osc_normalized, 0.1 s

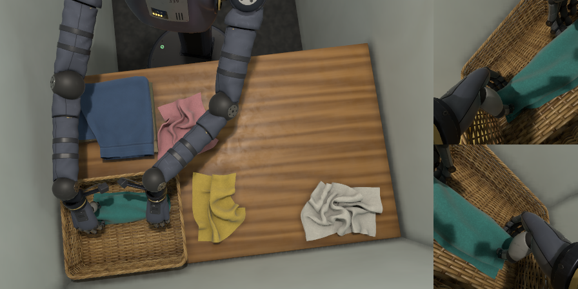R 786 -168 39, 3 1 -100, 94 33 3, 42, tips 14 15 123, 21 73 125, 4 72 125, -13 73 122, -28 75 109. L 733 29 39, 3 0 -100, -100 -5 -3, 44, tips 13 -15 124, 21 -75 125, 4 -74 125, -13 -73 121, -28 -76 110. Base. Camera 579 216 1169, -9 -1 -100, -15 99 0

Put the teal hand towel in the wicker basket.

[0.000, 0.000, 0.000, 0.000, 0.000, 0.000, -0.21, 0.000, 0.000, 0.000, 0.000, 0.010, -0.004, 0.000, 0.008, 0.001, 0.000, 0.012, 0.000, 0.001, 0.008, 0.000, 0.000, 0.000, 0.000, 0.000, 0.000, 0.000, -0.21, 0.003, 0.008, -0.002, 0.000, 0.000, 0.000, 0.000, -0.008, 0.000, 0.000, 0.000, 0.000, 0.001, -0.003, -0.006, 0.000, 0.000, 0.000]
